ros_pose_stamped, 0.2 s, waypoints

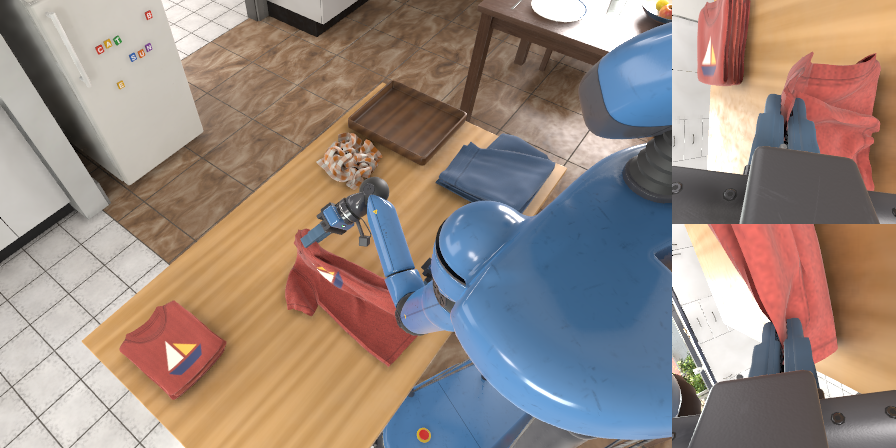R 277 137 81, -15 81 -57, 17 -55 -82, 7. L 531 316 152, 11 81 -58, 18 -59 -79, 7. Base. Camera -169 560 1213, 54 -25 -80, -45 -89 -2
right_pose: {position: {x: 0.2769, y: 0.1371, z: 0.0806}, orientation: {x: -0.879, y: -0.110, z: 0.028, w: 0.463}}
right_gripper: {position: 0.0071}
left_pose: {position: {x: 0.5307, y: 0.3158, z: 0.1520}, orientation: {x: -0.886, y: -0.054, z: -0.091, w: 0.451}}
left_gripper: {position: 0.0072}
base: {forward: 0.0000, left: 0.0000, turn_left: 0.000}

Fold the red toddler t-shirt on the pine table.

right_pose: {position: {x: 0.2762, y: 0.1368, z: 0.0785}, orientation: {x: -0.866, y: -0.109, z: 0.036, w: 0.487}}
right_gripper: {position: 0.0078}
left_pose: {position: {x: 0.5317, y: 0.3141, z: 0.1478}, orientation: {x: -0.867, y: -0.044, z: -0.082, w: 0.489}}
left_gripper: {position: 0.0076}
base: {forward: 0.0000, left: -0.0001, turn_left: 0.000}
